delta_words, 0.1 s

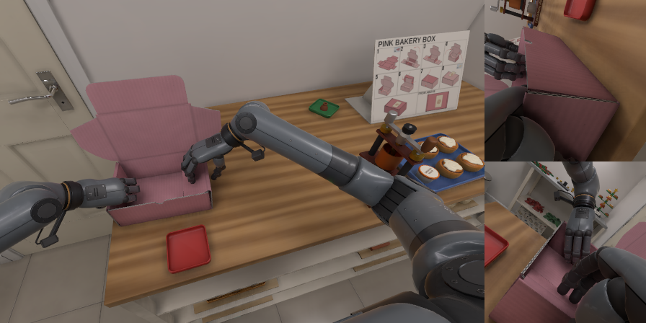R -107 488 396, -21 98 -4, -95 -21 -21, 43, tips 16 17 124, 26 76 125, 6 77 125, -15 76 121. L -332 535 361, -10 82 57, -97 4 -22, 17, tips 16 -28 124, 25 -62 124, 6 -62 125, -14 -63 121. Base. Head -17 47. Camera 1420, 0 73 68, 100 0 0

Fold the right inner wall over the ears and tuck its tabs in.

R down 2 away 1 tipaway 0 close 2t501501500i500500500m500499500r500499500 L right 2 down 3 near 1 tipaway 0 close 15t503491498i500500500m500500500r500501500 B500500500 E500500
